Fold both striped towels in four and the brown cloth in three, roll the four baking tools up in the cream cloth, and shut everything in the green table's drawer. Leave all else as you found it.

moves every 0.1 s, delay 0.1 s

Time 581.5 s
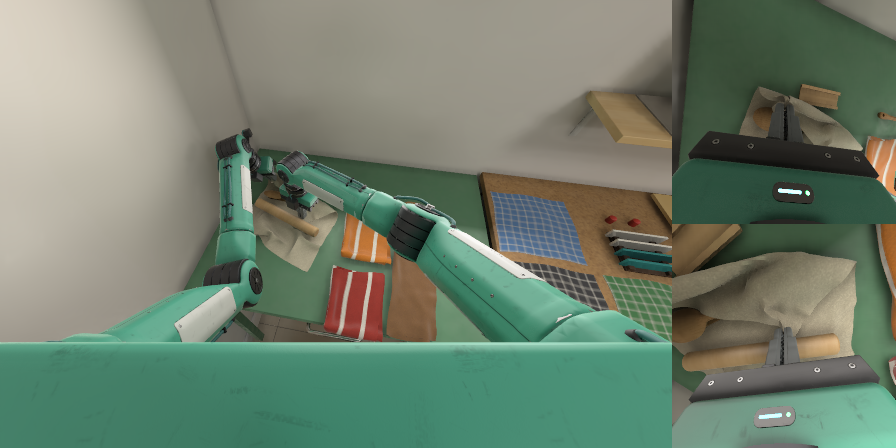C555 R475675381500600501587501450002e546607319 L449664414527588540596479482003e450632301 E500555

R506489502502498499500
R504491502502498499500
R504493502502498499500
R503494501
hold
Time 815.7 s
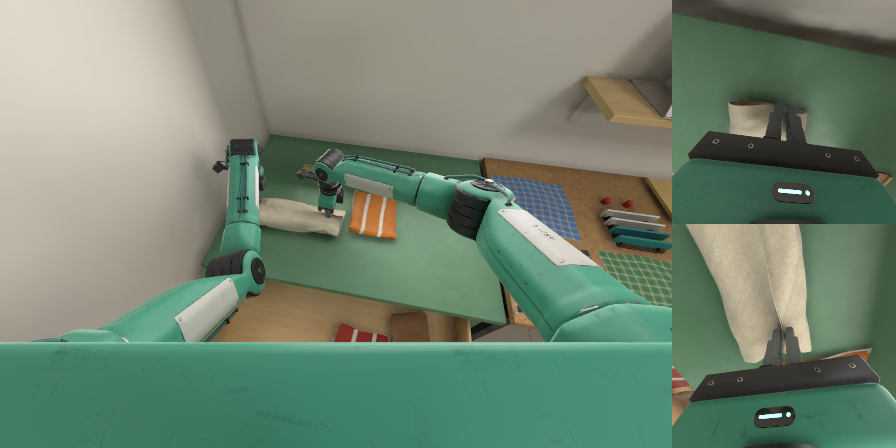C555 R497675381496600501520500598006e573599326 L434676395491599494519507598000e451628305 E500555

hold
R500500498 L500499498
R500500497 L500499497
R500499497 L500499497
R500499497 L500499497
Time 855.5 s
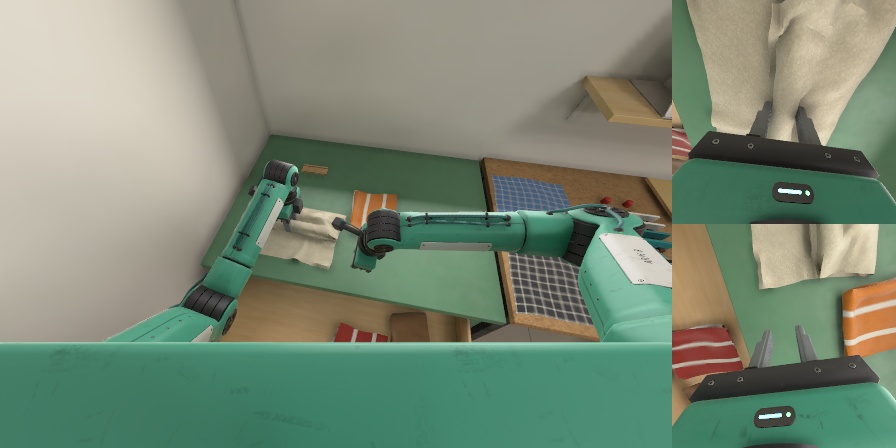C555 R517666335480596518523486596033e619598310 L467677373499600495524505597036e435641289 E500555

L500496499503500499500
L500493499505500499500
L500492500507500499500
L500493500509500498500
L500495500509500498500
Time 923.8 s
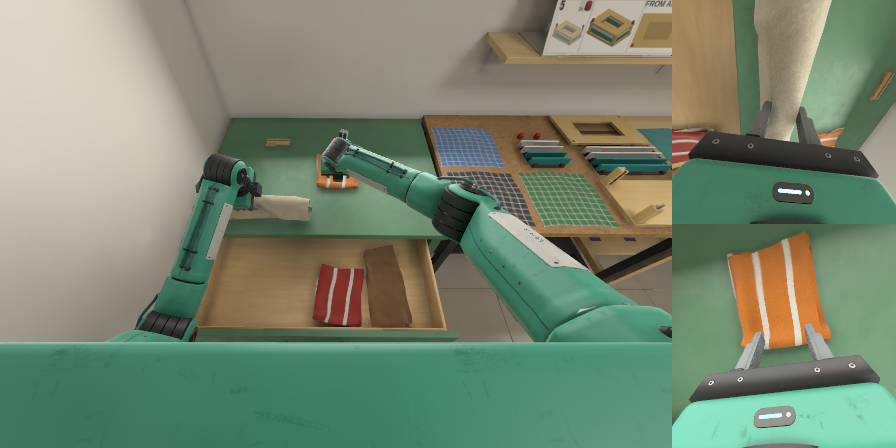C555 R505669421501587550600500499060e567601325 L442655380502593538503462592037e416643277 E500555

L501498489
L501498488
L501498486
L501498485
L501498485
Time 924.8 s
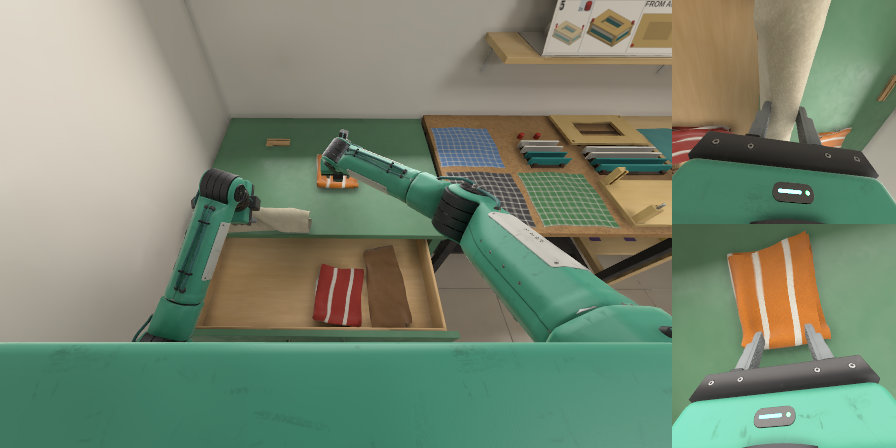C555 R505668421501587550600500499060e567601325 L442655368501593538502462593037e414647268 E500555

L501499485
L501499485500499500500
L501499485
L502501485
L501502486
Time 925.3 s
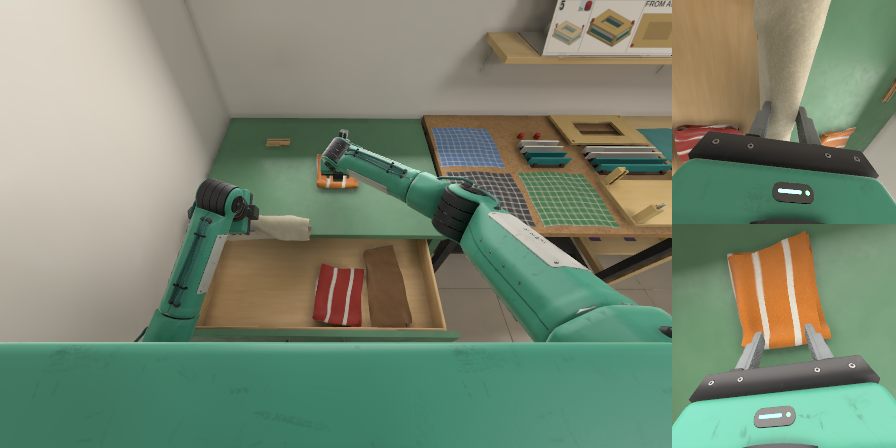C555 R505668421501587550600500499060e567601325 L442656360500593538501462593037e413648262 E500555

L501505488
L501508489
L501510491
L500511493
L500511494
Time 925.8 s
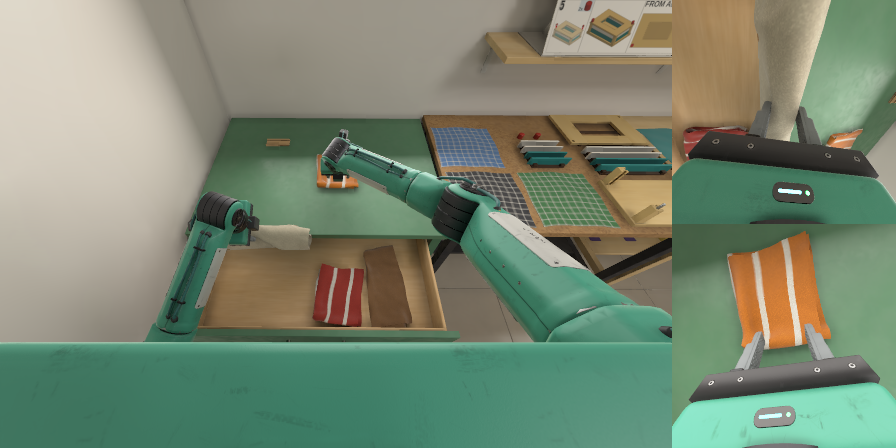C555 R505668421501587550600500499060e567601326 L442661355500593538501462593037e413650254 E500555

L501511494
L501511496e498500495
L501512497e498499497
L500512498
L501513498500500500500
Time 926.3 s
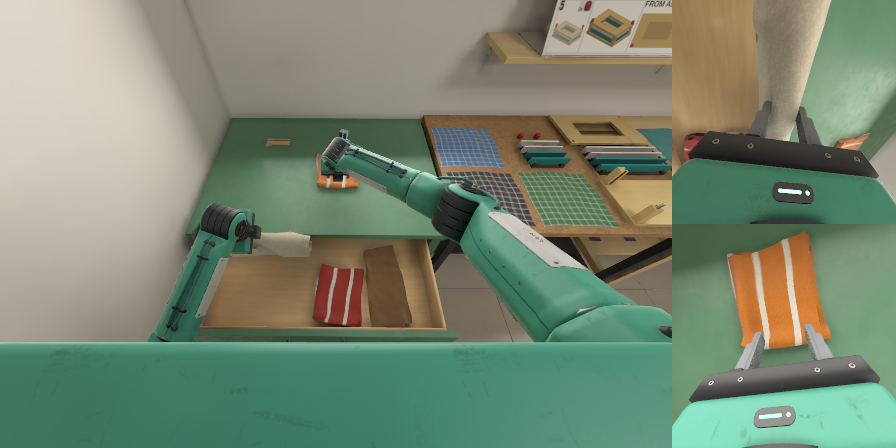C555 R505668421501587550600500499060e567601326 L442667353500593538501462593037e412650250 E500555

L501512499
L501511499
L501512499
L501512499
L501512499
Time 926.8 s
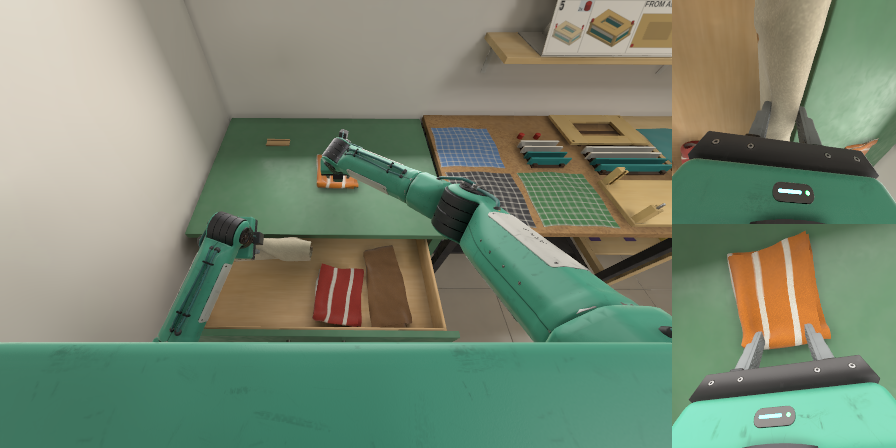C555 R505669421501587550600500499060e567601326 L442676353500593537501463593037e413651247 E500555

L500511500
L500511500
L501512500
L501510500
L501508500e499499502
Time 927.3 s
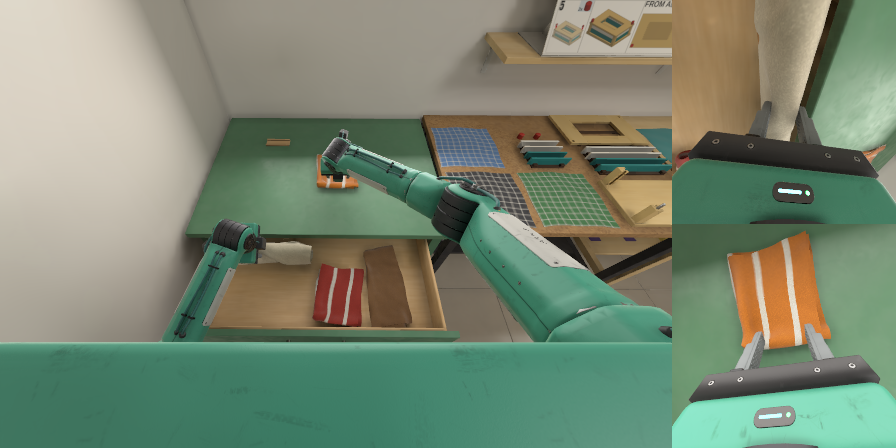C555 R505669421501587550600500499060e567601326 L442682354500593537501463593037e414651246 E500555

L501506500
L500503500
hold
hold
hold
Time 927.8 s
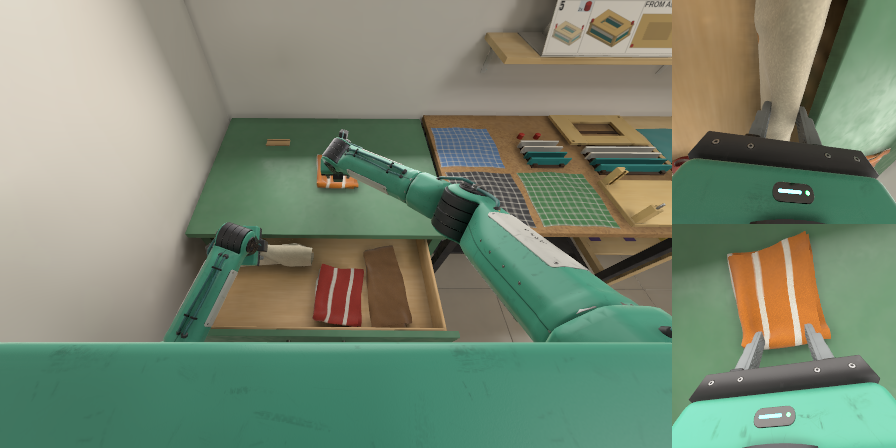C555 R505669421501587550600500499060e567601326 L442686354500593537501463593037e413651246 E500555

hold
hold
hold
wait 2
L501499499
L501500500
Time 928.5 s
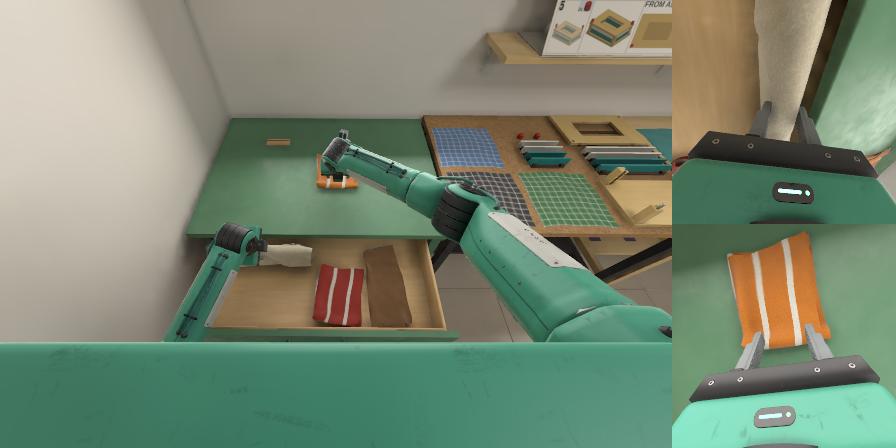C555 R505669421501587550600500499060e567601326 L442686354500593537501463593037e413651246 E500555

L502501502
L502502503
L502503502
L502504502
L502505502
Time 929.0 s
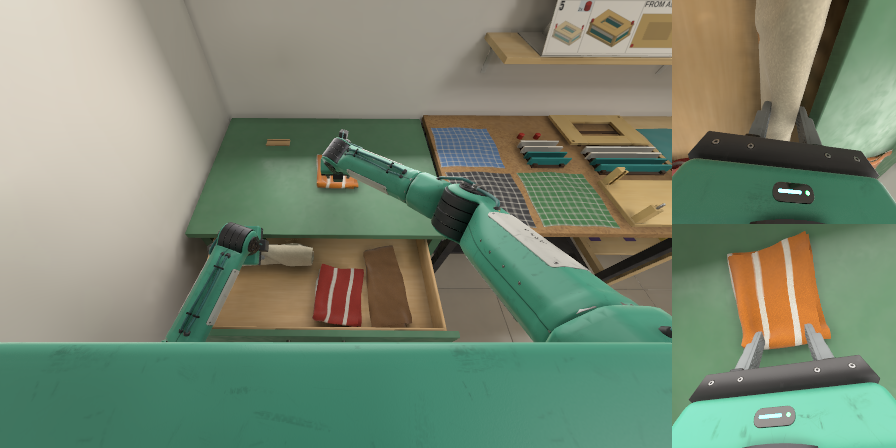C555 R505669421501587550600500499060e567601325 L443688355500593537501463593037e414651246 E500555

L502505501
L502505498
L501505496
L501505495
L500505495
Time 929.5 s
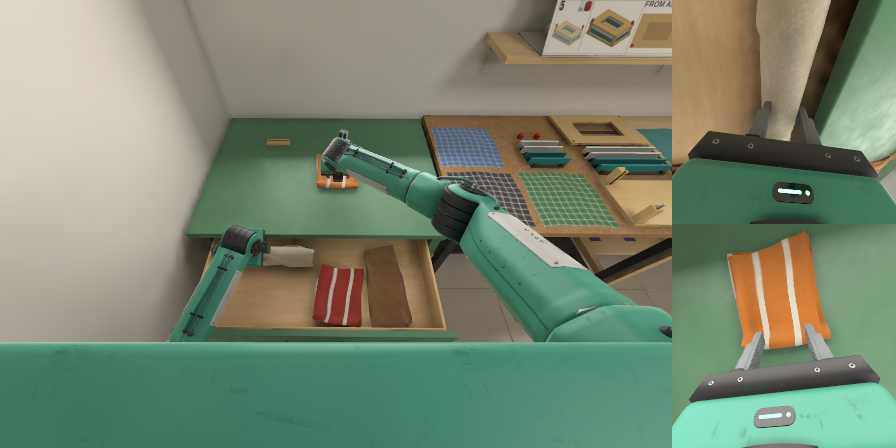C555 R505669421501587550600500499060e566601325 L443692355500593537501463593037e415652246 E500555

L500505494
L500504493
L501503493
L501503493
L501504493
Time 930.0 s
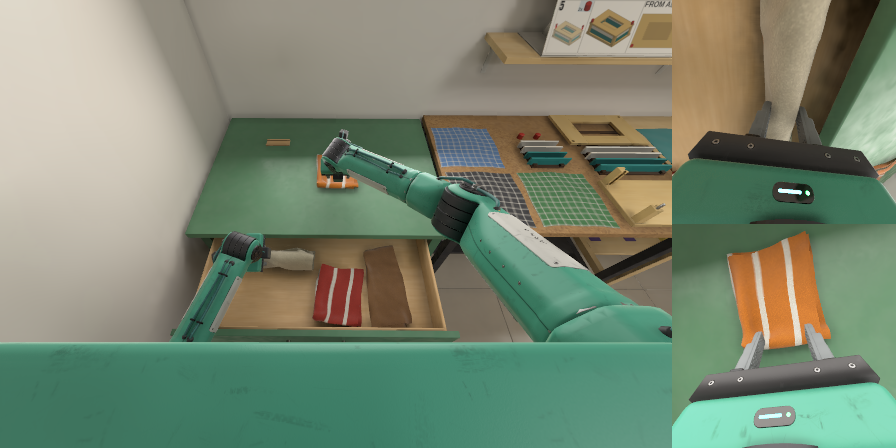C555 R505669421501587550600500499060e567601326 L443695353500593537501463593037e415652243 E500555

L501504493
L500503493
L500503493
L500503493
L501503493e497500497
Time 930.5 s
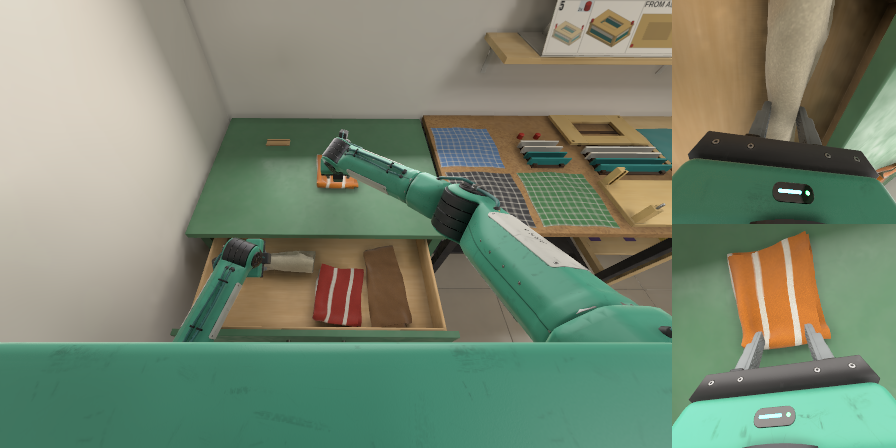C555 R505669421501587550600500499060e566601326 L443698350500593537501463593037e415652240 E500555

L501503492
L500503492
L500503493
L500503494
L501504493
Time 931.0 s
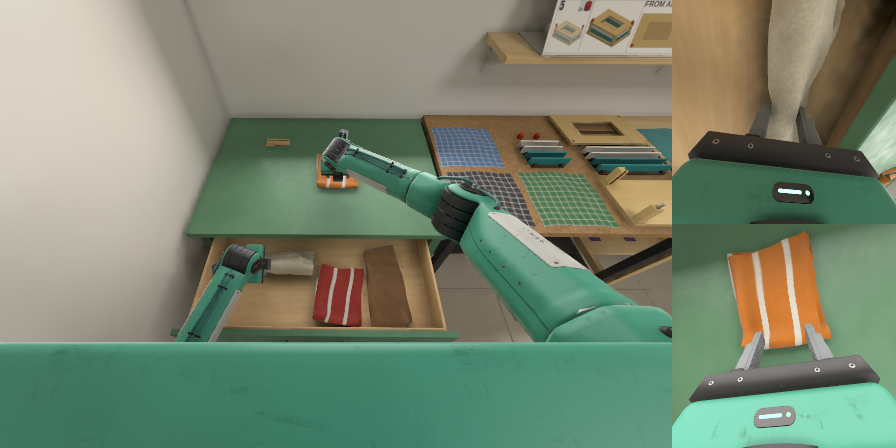C555 R505668421501587550600500499060e567601326 L443700346500593538501462593037e414652236 E500555

L501504493
L501504493
L500504494
L500504494
L501504494
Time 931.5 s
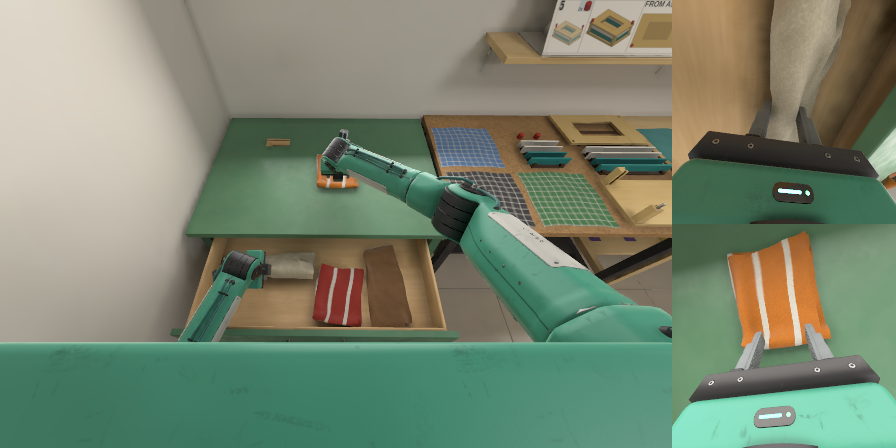C555 R505668421501587550600500499060e567601326 L443703343500593538501462593037e414652234 E500555

L501504494
L501503495
L500502496
L500501497
hold
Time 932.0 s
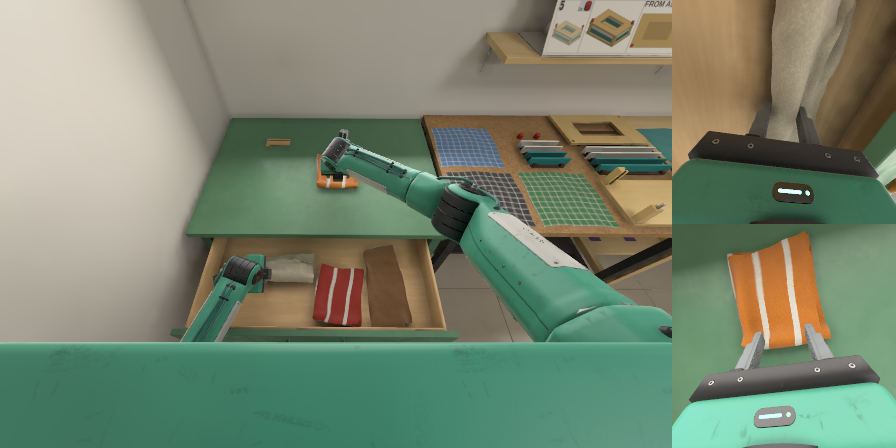C555 R505668421501587550600500499060e566601326 L443705341500593538501462593037e414652231 E500555

hold
hold
hold
L501499501
L501499502
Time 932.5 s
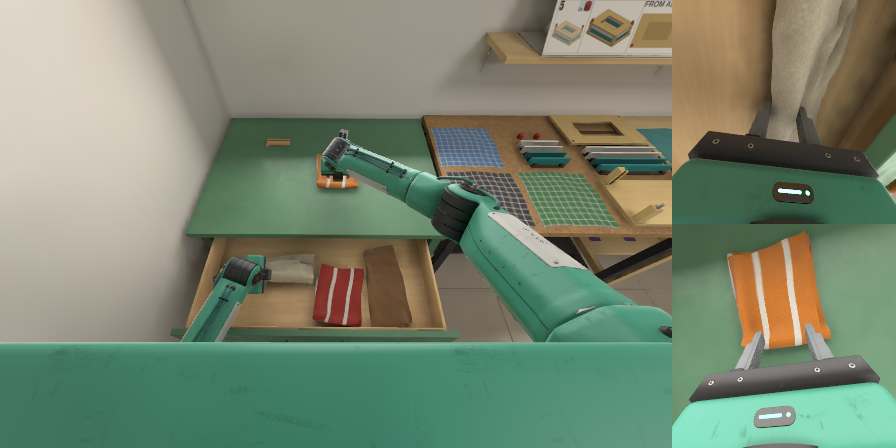C555 R505668421501587550600500499060e566601326 L443706341500593538501462593037e414652231 E500555

L501499502
L500499503
L500499504
L501499504
L501499504
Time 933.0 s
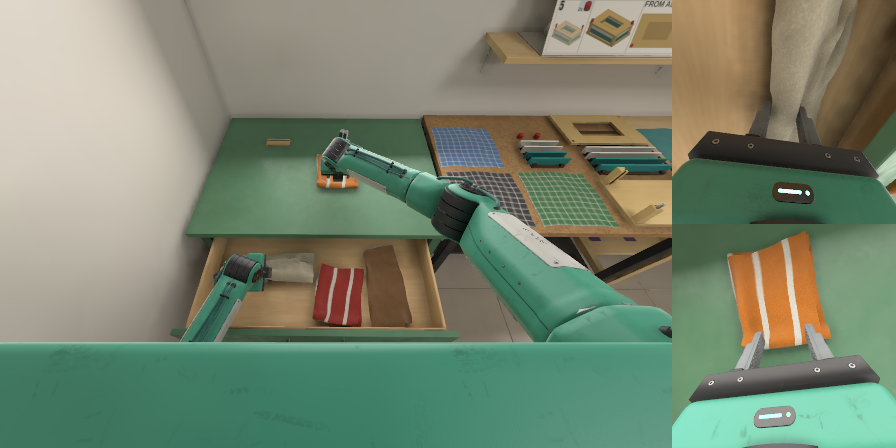C555 R505668421501587550600500499060e566601326 L443706343500593537501463593037e415652233 E500555

L501499504
L500499504
L500499504
L500498504
L501498504
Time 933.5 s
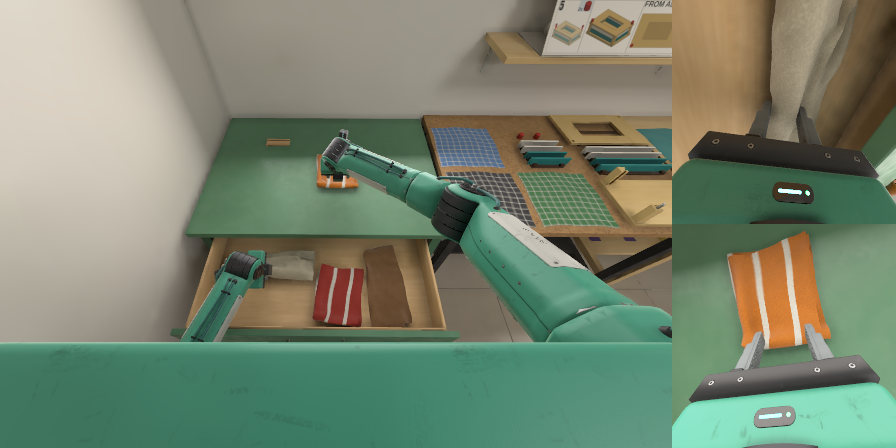C555 R505668421501587550600500499060e566601326 L443706345500593537501463593037e415652235 E500555

L501499504
L501499503
L500499502
L500499501
L500499501
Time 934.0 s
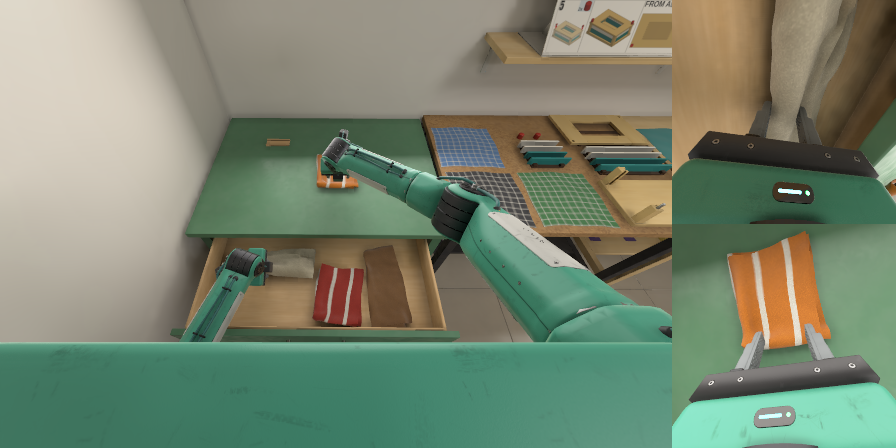C555 R505668421501587550600500499060e566601326 L443706347500593537501463593037e416652237 E500555

Le497499505
L501499500
hold
hold
hold
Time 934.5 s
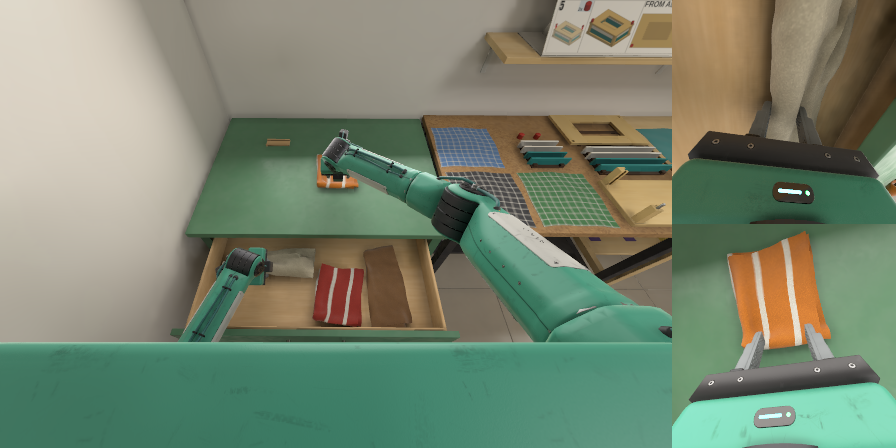C555 R505668421501587550600500499060e567601326 L443706347500593537501463593037e415652238 E500555

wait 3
L500499500
L500499501
L500499502
L501499503
L501499504
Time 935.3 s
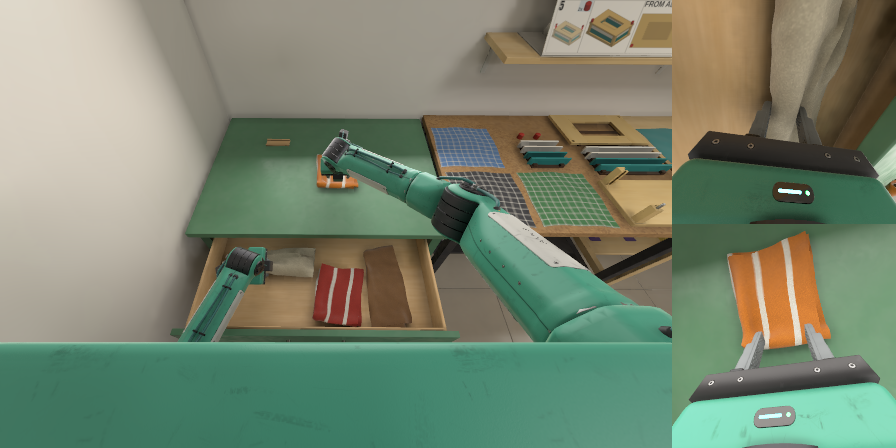C555 R505668421501587550600500499060e566601326 L443706348500593537501463593037e415652238 E500555

L501499504
L500499503
L500499503
L500499503
L501499504
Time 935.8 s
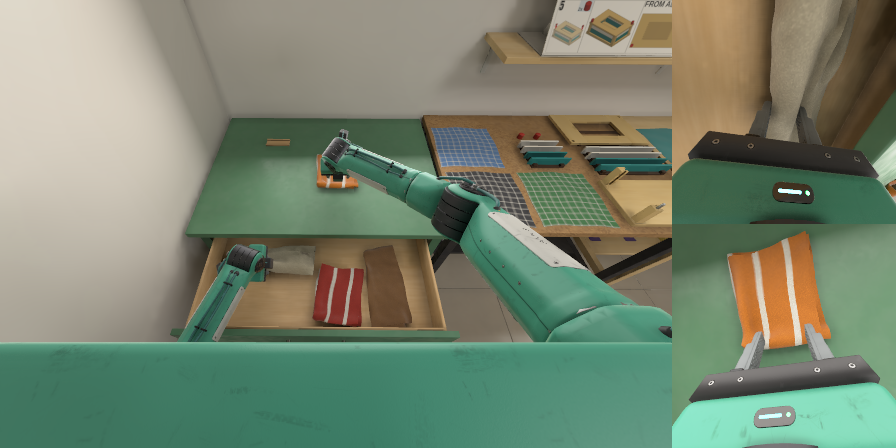C555 R505668421501587550600500499060e566601326 L443706351500593537501463593037e415652240 E500555

L501499504
L500499504
L500499503
L500499503
L501499503
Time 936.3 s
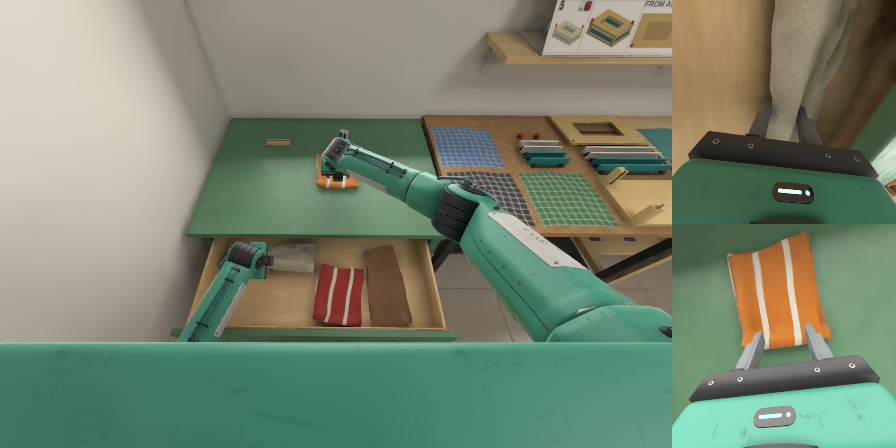C555 R505668421501587550600500499060e566601326 L443706353500593537501463593037e416652242 E500555

L501499504
L500499503
L500499502
L500499501
L501499501500500499500
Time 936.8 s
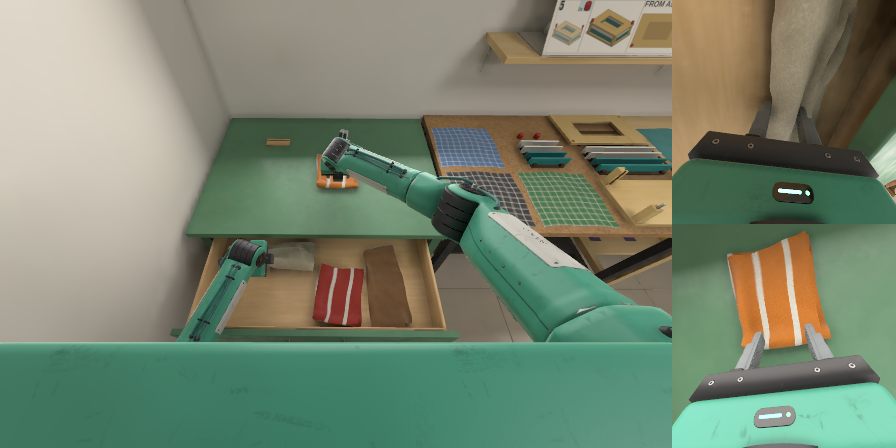C555 R505668421501587550600500499060e566601326 L443706354500593537501463593037e416652244 E500555

hold
hold
hold
L500499499500500500510
L500499499500500500508
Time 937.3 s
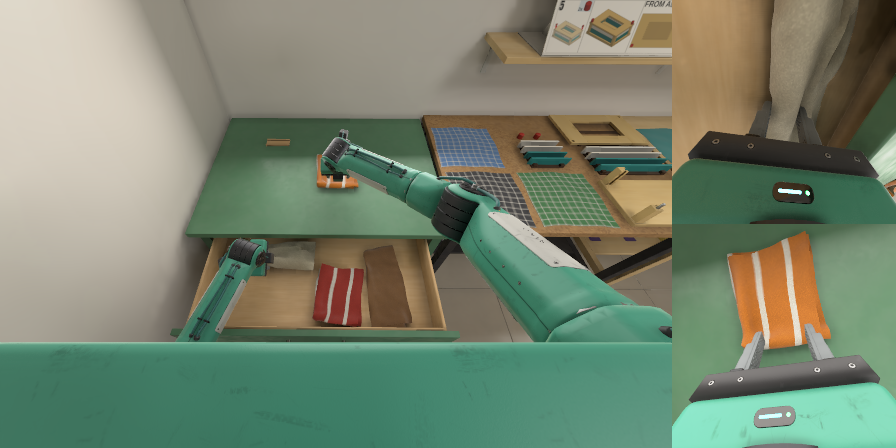C555 R505668421501587550600500499060e566601326 L443706355501593537501463593037e416652244 E500555

hold
hold
hold
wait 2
L501498499
hold
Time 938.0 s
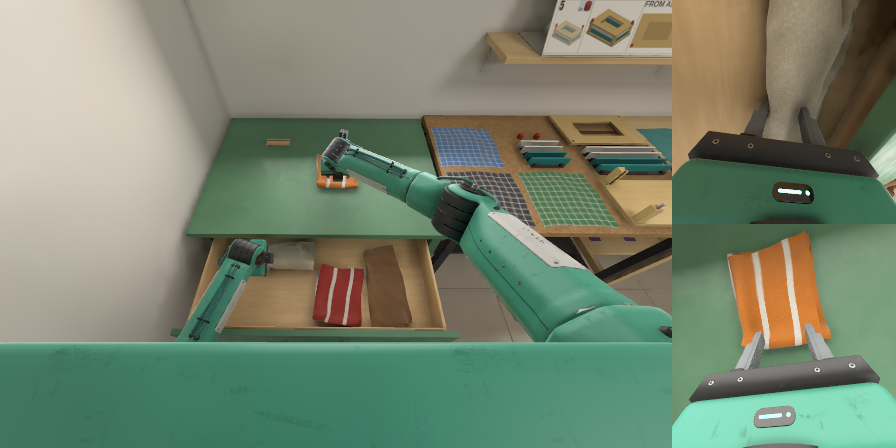C555 R505668421501587550600500499060e566601326 L443706355501593537501463593045e416652244 E500555

L501497499
L500497499
L500497498
L500497498
hold
